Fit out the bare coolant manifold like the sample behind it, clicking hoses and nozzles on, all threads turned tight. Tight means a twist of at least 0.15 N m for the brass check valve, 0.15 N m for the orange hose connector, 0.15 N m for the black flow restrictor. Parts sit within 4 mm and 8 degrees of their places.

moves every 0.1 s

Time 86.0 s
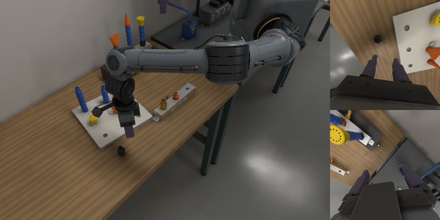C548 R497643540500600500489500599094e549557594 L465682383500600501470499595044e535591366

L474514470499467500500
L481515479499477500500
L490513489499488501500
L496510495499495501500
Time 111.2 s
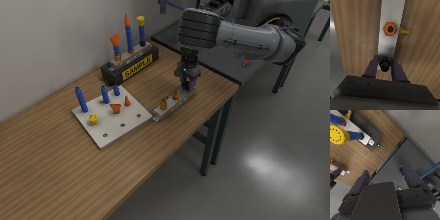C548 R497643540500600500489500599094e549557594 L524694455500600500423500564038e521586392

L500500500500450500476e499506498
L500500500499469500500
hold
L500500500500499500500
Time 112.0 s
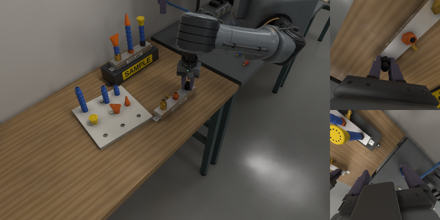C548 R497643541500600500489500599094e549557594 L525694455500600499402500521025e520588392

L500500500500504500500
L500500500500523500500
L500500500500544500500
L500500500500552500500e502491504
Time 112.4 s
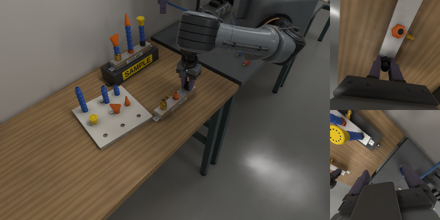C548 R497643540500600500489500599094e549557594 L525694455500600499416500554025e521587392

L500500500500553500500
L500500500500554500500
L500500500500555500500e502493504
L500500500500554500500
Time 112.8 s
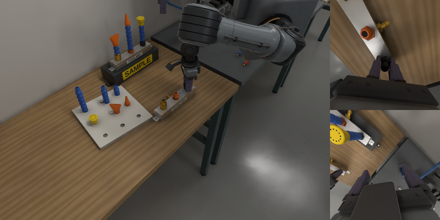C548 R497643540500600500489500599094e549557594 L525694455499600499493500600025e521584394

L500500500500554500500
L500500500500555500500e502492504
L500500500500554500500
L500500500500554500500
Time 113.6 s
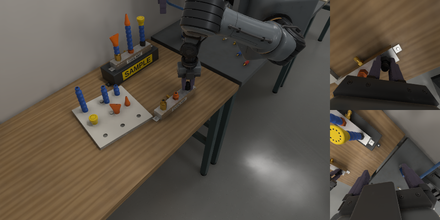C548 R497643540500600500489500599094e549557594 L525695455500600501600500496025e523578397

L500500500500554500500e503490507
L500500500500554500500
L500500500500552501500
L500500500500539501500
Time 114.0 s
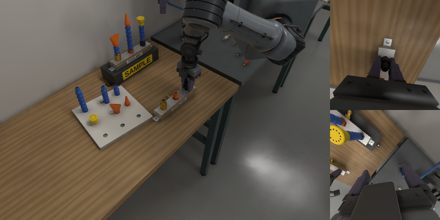C548 R497643541500600500489500599094e549557594 L525695455500600501567500426025e524575399

L500500500500525500500
L500500500500519500500
L500500500500518501500
L500500500500518501500
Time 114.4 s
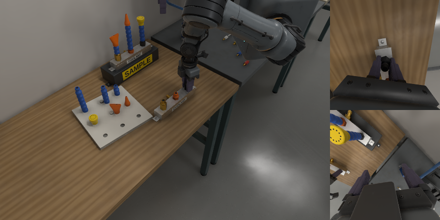C548 R497643540500600500489500599094e549557594 L525695455500600501543500410025e525574400

L500500500500518500500e502495504
L500500500500514500500
L500500500500509501500
L500500500500507501500
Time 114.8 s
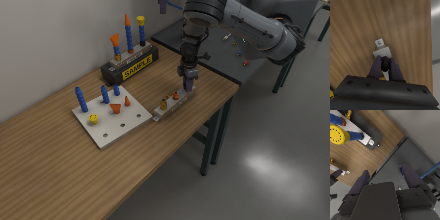C548 R497643540500600500489500599094e549557594 L525695455500600500528500404025e525573401

L500500500500499500500
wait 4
L500500500500500500519
hold
hold
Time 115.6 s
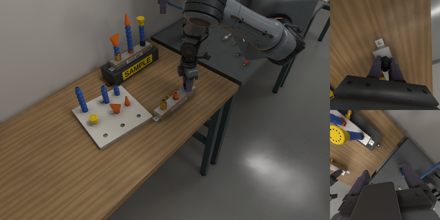C548 R497643540500600500489500599094e549557594 L525695455500600500529500404025e525573401

hold
hold
hold
L500499500
L500492500
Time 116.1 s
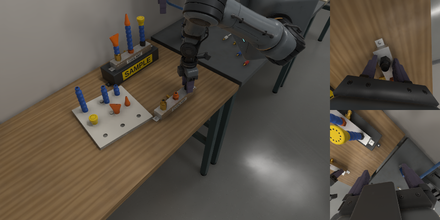C548 R497643540500600500489500599094e549557594 L525695455500600500529500404044e525573401

L500484500
L500479500
L498478500500498500500
L489481499500487500500
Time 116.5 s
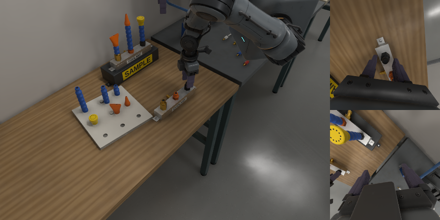C548 R497643540500600500489500599094e549557594 L524686455500600500530500405044e530567398

L477485499500474500500e506496494
L467490499500463499500e501501497
L461493498500457499500
L459495498500455500500
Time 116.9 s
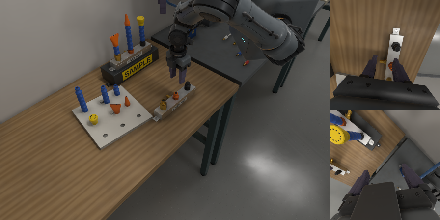C548 R497643541500600500489500599094e549557594 L511681454501600501574500433044e531568396

L459497499500454500500
L460497499499454500500
L460498498499454500500
L459499498500454501500e489512508
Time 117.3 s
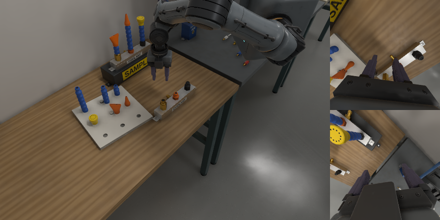C548 R497643541500600500489500599094e549557594 L492679454501600500600499499044e526574397

L460500499500454501500
L459500499500454500500
L460500499499455500500
L460500498499455501500
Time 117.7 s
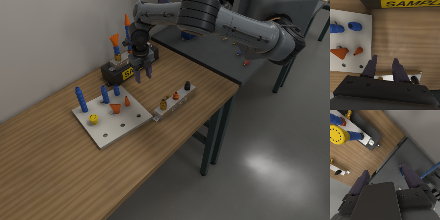C548 R497643540500600500489500599094e549557594 L474679453501600500576499565044e520581402

L460502498500454501500
L460503498500454500500
L460504499500455500500
L462505500500457500500
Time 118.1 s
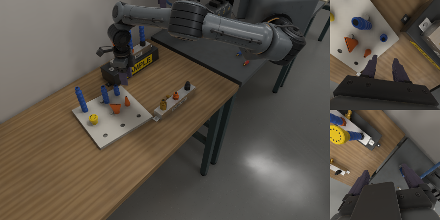C548 R497643540500600500489500599094e549557594 L456680453501600501515499599044e515590411

L466506499499462500500
L476506499499473501500
L487506500499485501500
L494505499500493501500
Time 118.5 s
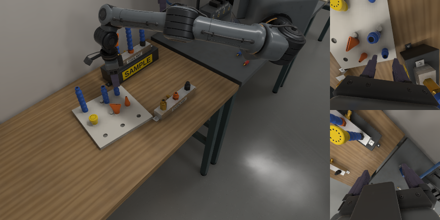C548 R497643541500600500489500599094e549557594 L446683453501600500474500597044e512599422

L497502500500498501500
L498500499500499500500
hold
hold
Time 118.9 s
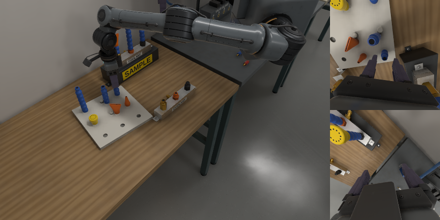C548 R497643541500600500489500599094e549557594 L445684453500600501469500595044e512600423

hold
L500507500
L500514500
L501519500499501500500
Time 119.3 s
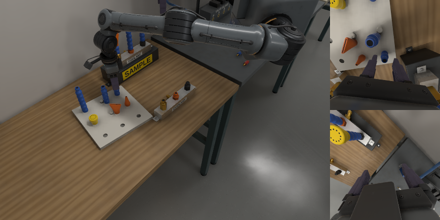C548 R497643540500600500489500599094e549557594 L445688453500600500470500595044e511601423

L501521500
L501523500
L500521500
L500517500
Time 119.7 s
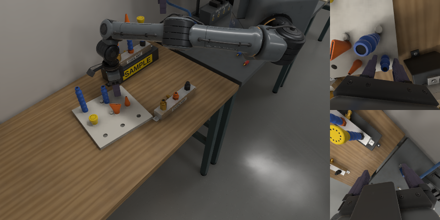C548 R497643540500600500489500599094e549557594 L445697452501600500470501596044e510607423

L499511500
L499506500
L500502500
hold
L500500500500500500470
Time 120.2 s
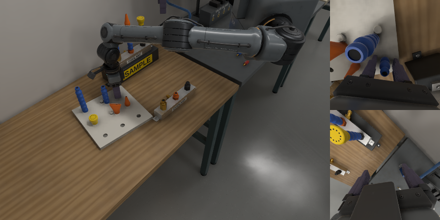C548 R497643540500600500489500599094e549557594 L445700452500600500470501596044e510609423

hold
hold
hold
hold
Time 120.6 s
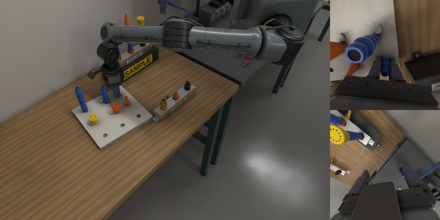C548 R497643540500600500489500599094e549557594 L445700452500600500470500596025e510609423

hold
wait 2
L500493500
L501485500
L505477497500502500500
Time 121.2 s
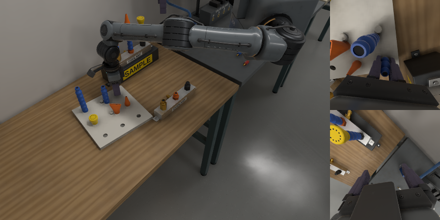C548 R497643541500600500489500599094e549557594 L445698453500600500471501596025e510607423

L511472494500506500500e505473479
L523468487500514500500e510465463
L536469481500521499500e515465452
L544474477500525499500e520467448
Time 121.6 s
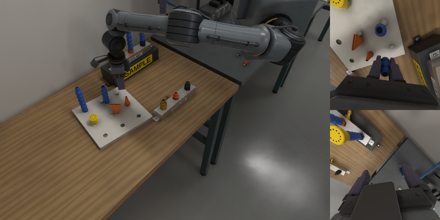C548 R497643541500600500489500599094e549557594 L455683447499600499490501600025e514593407

L549480475500527499500e524472449
L551486475500529499500e526478452
L551491475500529499500e528483455
L549494475500528499500e528487460
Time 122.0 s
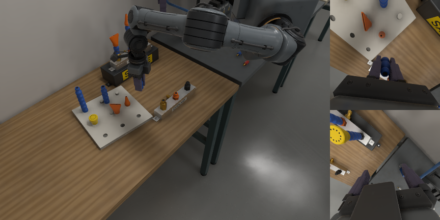C548 R497643540500600500489500599094e549557594 L477676436499600500533501594025e526582385

L546498476500527499500e527491465
L539501480500522499500
L531504484500517499500
L520506490500512499500
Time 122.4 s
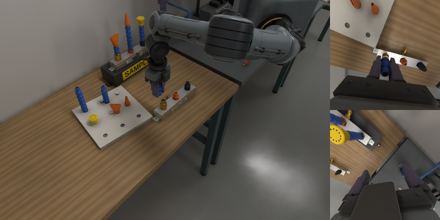C548 R497643540500600500489500599094e549557594 L494676427499600500563501578025e536580372

L510506495500506500500
L504504498500503500500
L502502499
hold
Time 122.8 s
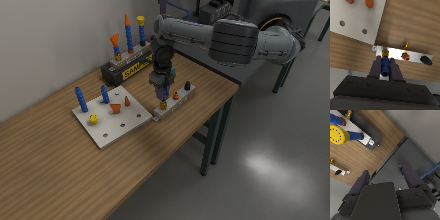C548 R497643541500600500489500599094e549557594 L497678425500600500568500573025e538581369

hold
hold
L500508500499500499500
L501514500
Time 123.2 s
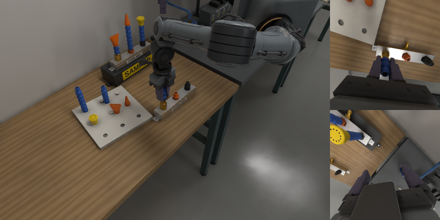C548 R497643540500600500489500599094e549557594 L497680425501600499568500573025e537581370

L501513500500500499500
L500510500
L500508500
L500506500
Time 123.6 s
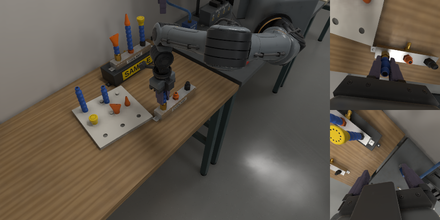C548 R497643541500600500489500599094e549557594 L498684425501600500568500573025e535584370

L500507500
L500507499
L500508499
L500510499
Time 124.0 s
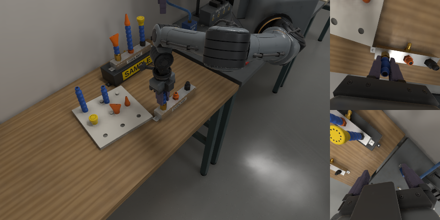C548 R497643540500600500489500599094e549557594 L497685425501600500568499573025e535585370

L501511499
hold
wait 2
L501504499
L501499499
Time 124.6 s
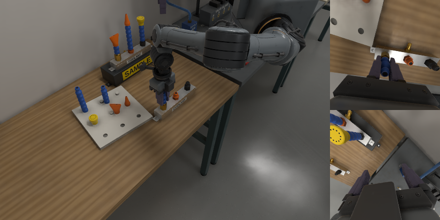C548 R497643541500600500489500599094e549557594 L498686426501600500568500573025e535585370

L500498499
hold
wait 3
L500499499
L500500499500500500520
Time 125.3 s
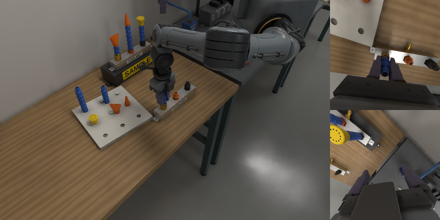C548 R497642541500600500489500599094e549557594 L498685426501600500568500573025e535585370

hold
hold
hold
hold
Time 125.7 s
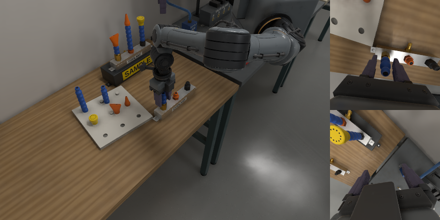C548 R497643540500600500489500599094e549557594 L498685425501600499568500573045e535585370

hold
L500499500
L500491500e503492502
L500483500
L500476500
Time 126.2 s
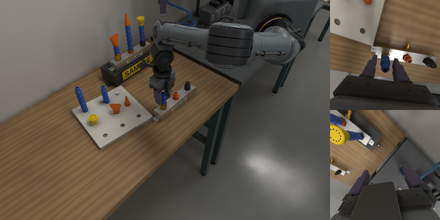C548 R497643540500600500489500599094e549557594 L497682425501600500568500573045e536582370

L500473500
L495476501
L486481503500502500500
L470486507500504500500
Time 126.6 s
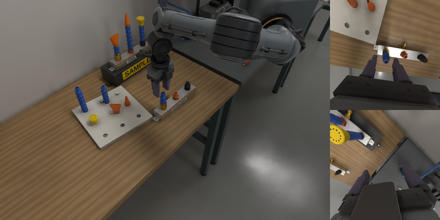C548 R497643540500600500489500599094e549557594 L495671426501600500569500573045e538578371

L456490511500506500500
L447495513500507500500e475497538
L442498513500508500500e474500544
L440500513500508501500e473505548
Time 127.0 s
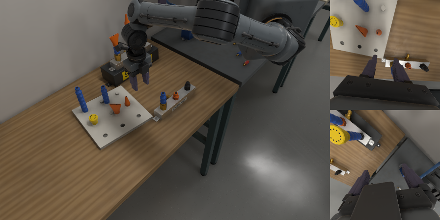C548 R497643540500600500489500599094e549557594 L472668431501600500576499565045e528577388

L441502514500508501500
L442504513500508501500
L445506512500508501500
L454508510500506501500
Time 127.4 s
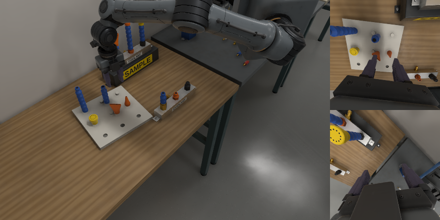C548 R497643540500600500489500599094e549557594 L447669437501600500583499555045e517584412

L464509508500505501500
L476509505499504501500
L487508502
L494505500
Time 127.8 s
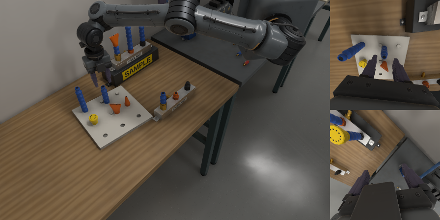C548 R497643541500600500489500599094e549557594 L435673440500600499586500550045e513595429

L497503500
hold
hold
hold
hold
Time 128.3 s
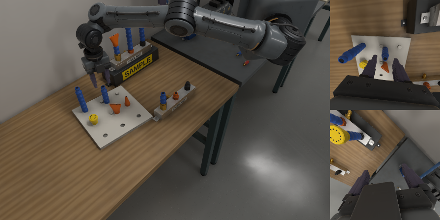C548 R497643540500600500489500599094e549557594 L435674440500600499586500551045e513596429

L500508500501500500500
L500518500501499500500
L501524499
L500526500
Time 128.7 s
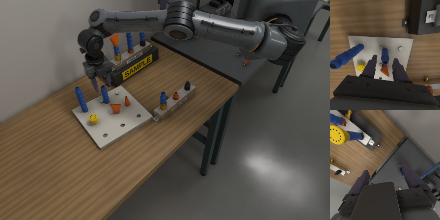C548 R497643540500600500489500599094e549557594 L435680440500600500586500551045e512600428

L500527500
L500526500
L500521500
L500515501
